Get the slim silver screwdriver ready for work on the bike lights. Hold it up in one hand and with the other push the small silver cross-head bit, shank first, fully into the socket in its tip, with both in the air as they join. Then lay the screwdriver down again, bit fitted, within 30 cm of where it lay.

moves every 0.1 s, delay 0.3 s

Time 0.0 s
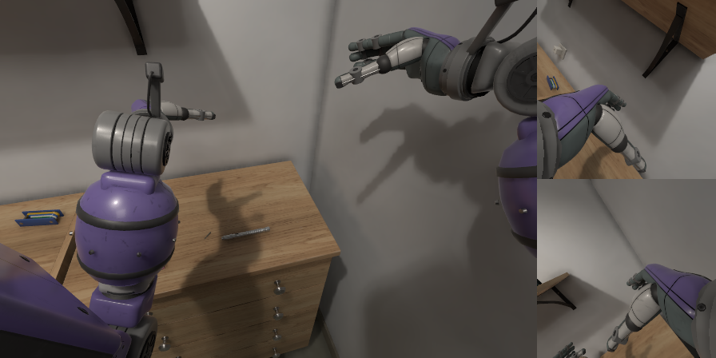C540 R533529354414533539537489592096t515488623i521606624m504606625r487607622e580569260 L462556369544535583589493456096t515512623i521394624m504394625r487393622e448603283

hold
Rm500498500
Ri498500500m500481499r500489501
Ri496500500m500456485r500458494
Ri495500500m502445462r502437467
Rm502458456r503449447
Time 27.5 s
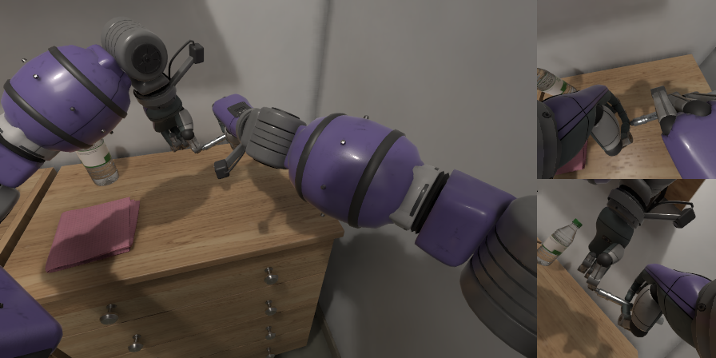C540 R480570370483579558452442566001t518534607i519555608m506545562r490543556e553543273 L465577361542588477547457423000t517461606i520449608m506456569r490459561e408554303

hold
Lm500501501
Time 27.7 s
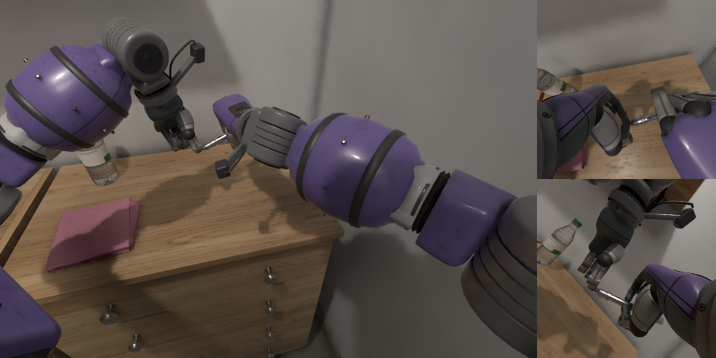C540 R480570370483579558452442566001t518534607i519555608m506545562r490543556e553543273 L465577361542588477547457423000t517461606i520449608m506456569r490459561e408554303

hold
hold
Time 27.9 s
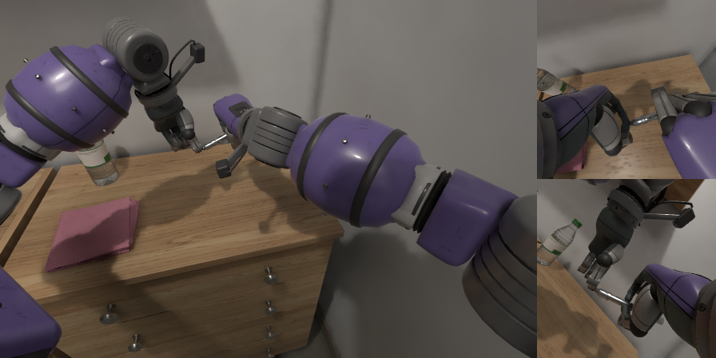C540 R480570370483579558452442565001t519534607i519555608m506545562r490543556e553543273 L465577361542588477547457423000t517461606i520449608m506456569r490459562e408554303

hold
Lt502497499i500504498
Lt501499499i500502499
Lt500501500i500499500
hold
Lt500502500i500498500
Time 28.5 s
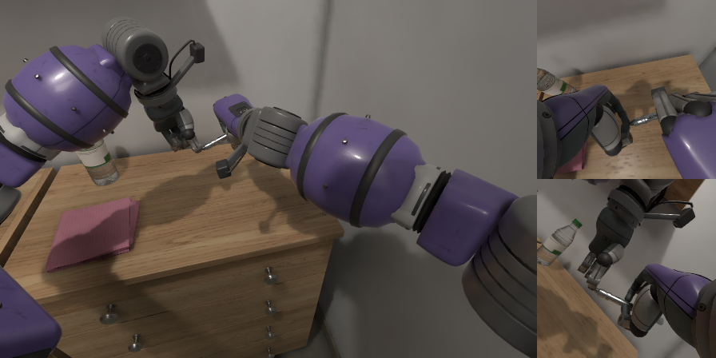C540 R480570370483579558452442565001t519534607i519555609m506545562r490543556e553543273 L465577361542588477547457423000t517461606i519449608m506457570r490459562e408554303

Lt500503500i500497500
Lt501506502i500494501
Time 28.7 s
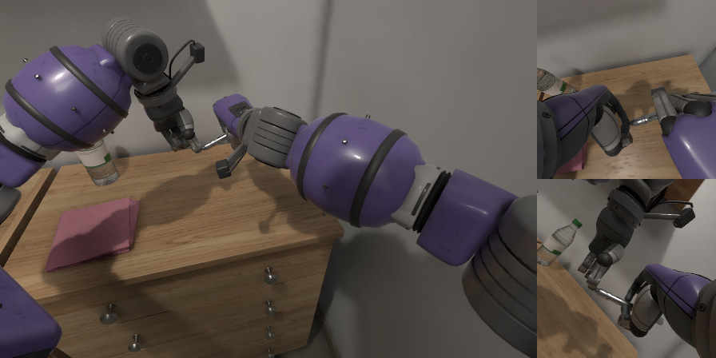C540 R480570370483579558452442565001t519534607i519555609m506545562r490543556e553543273 L465577361542588477547457423000t517461606i520448608m506457570r490459562e408554303

Lt500510500i498486500m500500502r500500502
Lt500508500i498486499m500500503r500501503
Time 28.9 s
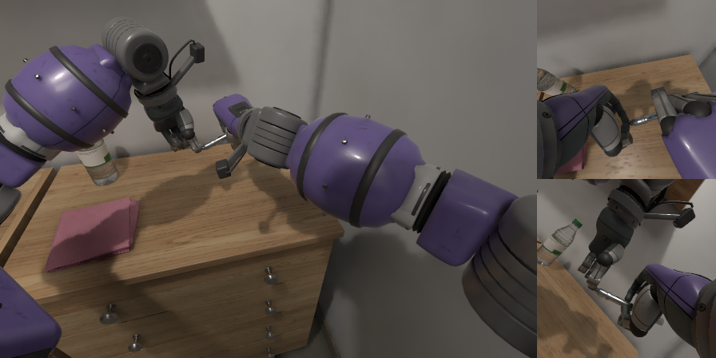C540 R480570370483579558452442565001t519534607i519555609m506545562r490543556e553543273 L465577361542588477547457423000t517463606i520447608m506457570r490459562e408554303

Rt501514493i503486490 Lt500504499i498491499
Rt500509495i502490493r500501499 L499500500i499499500m500500502r500500502
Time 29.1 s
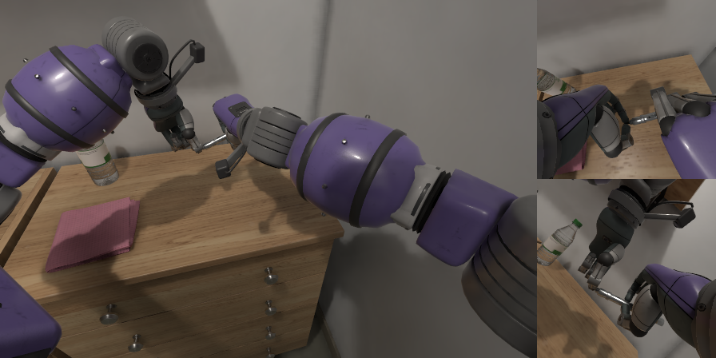C540 R480570370483579558452442565001t520534607i519555608m506545562r490543556e553543273 L465577361542588477547457423003t517467607i519441608m506457571r490459562e408554303

Rt500508496i502492494 L497499499i500503500
Ri501491494 L493499499i500503500e491490496
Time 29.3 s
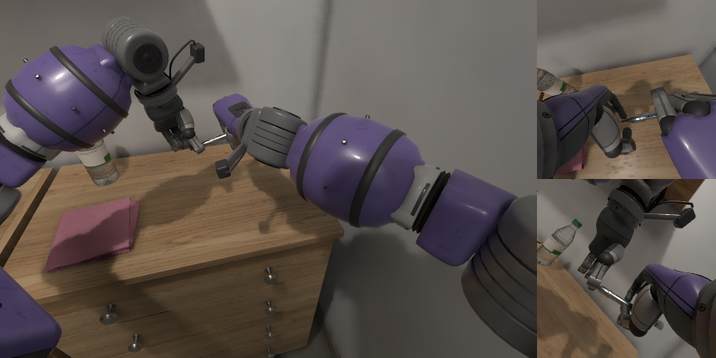C540 R480570370483579558452442566001t520534607i519555608m506545562r490543556e553543273 L465577361542588477547457423012t517471606i518433607m506457573r490460565e408554303

R503501498498501500500i499491493 L488499498e485485492
R506503496496502501500 L485498496e482483489
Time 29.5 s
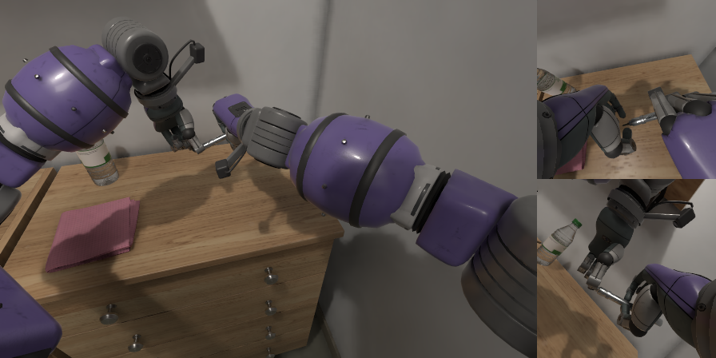C540 R480570370483579558452442566001t519534607i522555609m506545562r490544555e553543273 L464577361542588477547457423011t517471606i518434608m506457574r490460565e407554303

R502511488491503503500 L484497496
R496520479486505505500 L483497496
